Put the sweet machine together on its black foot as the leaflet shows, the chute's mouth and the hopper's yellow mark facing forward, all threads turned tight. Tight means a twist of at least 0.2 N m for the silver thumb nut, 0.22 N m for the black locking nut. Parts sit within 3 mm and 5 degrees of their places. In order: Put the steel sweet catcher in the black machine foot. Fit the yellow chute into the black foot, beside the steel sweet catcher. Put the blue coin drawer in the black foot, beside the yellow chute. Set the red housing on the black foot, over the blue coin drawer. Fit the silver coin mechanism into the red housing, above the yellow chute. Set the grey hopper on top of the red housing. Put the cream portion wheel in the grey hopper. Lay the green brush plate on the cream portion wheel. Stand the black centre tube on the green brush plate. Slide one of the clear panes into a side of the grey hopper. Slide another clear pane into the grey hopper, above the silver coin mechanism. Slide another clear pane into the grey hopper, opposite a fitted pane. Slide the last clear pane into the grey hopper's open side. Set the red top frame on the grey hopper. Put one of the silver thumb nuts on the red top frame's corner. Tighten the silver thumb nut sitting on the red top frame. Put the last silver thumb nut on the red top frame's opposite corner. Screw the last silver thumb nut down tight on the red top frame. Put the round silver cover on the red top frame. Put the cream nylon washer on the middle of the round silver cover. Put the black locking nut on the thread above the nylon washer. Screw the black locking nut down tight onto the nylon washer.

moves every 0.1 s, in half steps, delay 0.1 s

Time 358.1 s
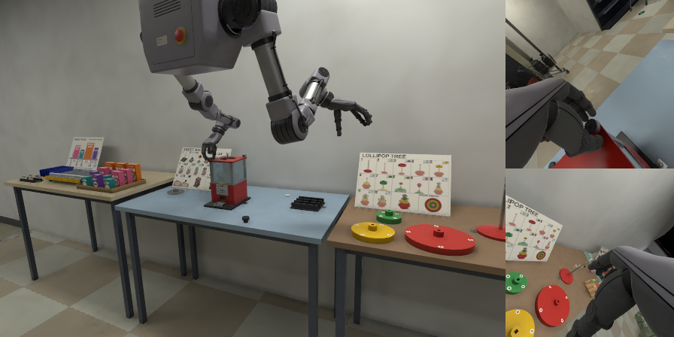C511 R596523546534592481594470518096t515488623i526605624m505606625r484606622l460602603e528516479 L437565659499600500567501574031t515476625i523430626m505430625r489460566l473463559e440489604

L500498500500506500500t500493500i499507500m500505501
L500500500500518500500t500490500i499510500m500508500
L500502500500534500500t500494500i499507500
L500502498500564500500t500500499i499506499m500506499
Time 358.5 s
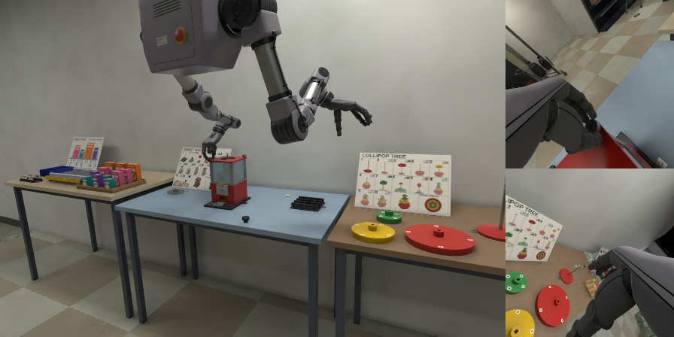C511 R597523546534592481594470518096t515488623i526605624m505606625r484606622l460602603e528516479 L437565660499600500574501567019t515471625i522437626m505435626r489460566l473463559e439493601

L500502498500592500500t501492498m500503499
L502502498498608500500t501480494i499510497m500508497r500500497l500500498
L502502500498610500500t502468488i499514495m500511495
L500502498500612500500t503466485i499517493m500513493r500500497l500500497
